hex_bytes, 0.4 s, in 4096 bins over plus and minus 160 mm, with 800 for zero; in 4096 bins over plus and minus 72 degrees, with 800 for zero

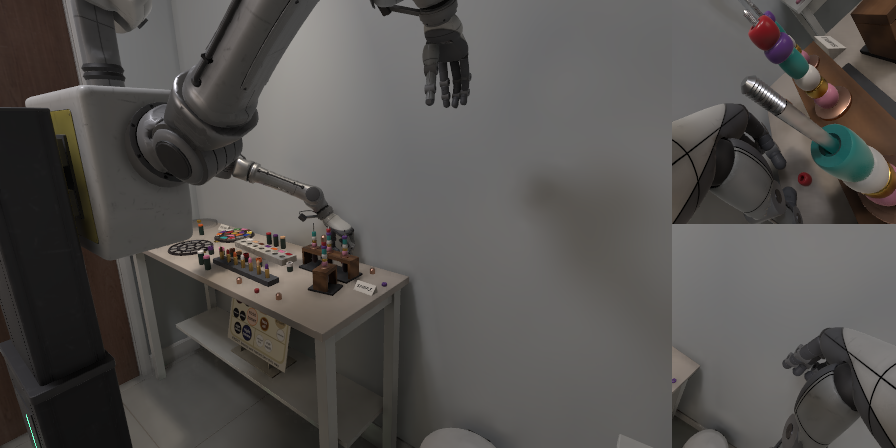R 211 -40 765, 0 100 0, 62 0 78, 104, tips 9 -10 133, 25 112 135, 7 113 135, -11 113 131. L 13 462 1229, 9 98 15, -84 0 54, 11, tips 17 -31 122, 18 -71 124, 7 -47 80, -11 -43 71. Base. Camera 1298, -1 27 96, 100 2 0

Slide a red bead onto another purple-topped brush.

8008008008008008000008008008008008008008008008008008008008697D898F800800800E49800800800800800800800800800800800800800800800
